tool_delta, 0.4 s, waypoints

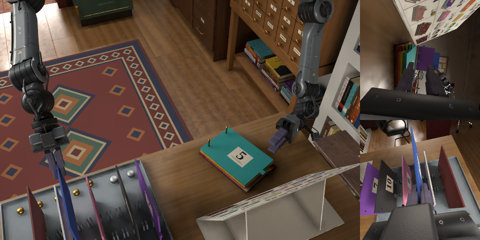R -347 852 593, 28 65 -71, -93 0 -37, 9. L 306 1016 816, -70 9 -71, -12 -99 -1, 29. Base. Camera 1081, -1 73 68, 100 2 0

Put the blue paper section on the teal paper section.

R564465451500501486491 L508571517509502494500 B500500500
